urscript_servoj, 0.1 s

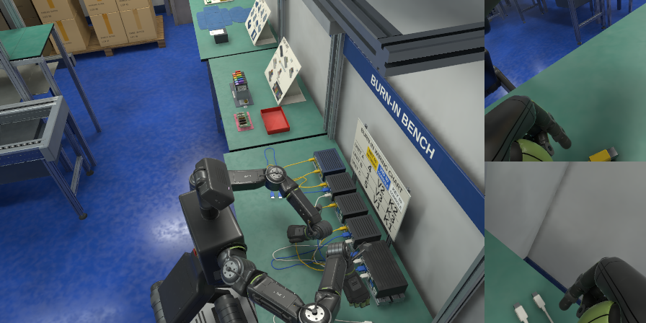R joints 125 64 -129 118 -110 100 -37, 426 -404 169, 16 0 -99, -1 -100 0, 12, tips 15 28 124, 15 66 126, 6 43 74, -10 40 66, -21 39 60. L joints 84 -9 -104 68 -76 115 55, 382 0 59, 19 31 -93, 85 -53 0, 11, tips 14 -28 124, 15 -66 126, 6 -44 74, -10 -40 66, -21 -39 59. Torso joints 386. Base. Camera -92 -847 1498, 21 68 -70, 93 -37 -8
servoj([2.1882, 1.1166, -2.2578, 2.0664, -1.9240, 1.7505, -0.6537]) # right
rq_move(224) # right
set_thumb([0.015, 0.028, 0.124]) # right
set_index([0.015, 0.066, 0.126]) # right
set_middle([0.006, 0.043, 0.074]) # right
set_ring([-0.010, 0.040, 0.066]) # right
set_little([-0.021, 0.039, 0.060]) # right
servoj([1.4664, -0.1623, -1.8105, 1.1944, -1.3211, 2.0092, 0.9662]) # left
rq_move(225) # left
set_thumb([0.014, -0.028, 0.124]) # left
set_index([0.015, -0.066, 0.126]) # left
set_middle([0.006, -0.044, 0.074]) # left
set_ring([-0.010, -0.040, 0.066]) # left
set_little([-0.021, -0.039, 0.059]) # left
set_torso([0.386])
set_base([0.000, 0.000, 0.0000])

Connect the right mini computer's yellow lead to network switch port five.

servoj([2.1895, 1.1179, -2.2575, 2.0660, -1.9234, 1.7512, -0.6553]) # right
rq_move(225) # right
set_index([0.015, 0.065, 0.125]) # right
set_ring([-0.010, 0.040, 0.065]) # right
servoj([1.4674, -0.1627, -1.8103, 1.1928, -1.3199, 2.0113, 0.9650]) # left
set_thumb([0.015, -0.028, 0.124]) # left
set_index([0.015, -0.065, 0.125]) # left
set_middle([0.006, -0.043, 0.074]) # left
set_base([0.000, 0.000, -0.0002])
